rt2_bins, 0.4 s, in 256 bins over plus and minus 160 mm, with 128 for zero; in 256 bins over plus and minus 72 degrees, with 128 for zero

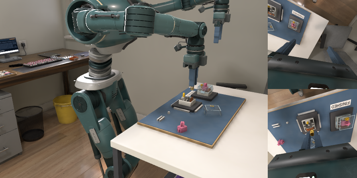R 448 -83 117, 1 0 -100, 20 98 0, 14. L 499 185 260, 0 0 -100, 0 100 0, 110. Base. Camera 614 -1016 423, -39 85 -34, 91 41 -1

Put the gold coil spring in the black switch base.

0 121 123 103 128 128 128 232 128 128 128 128 128 128 0 128 128 128
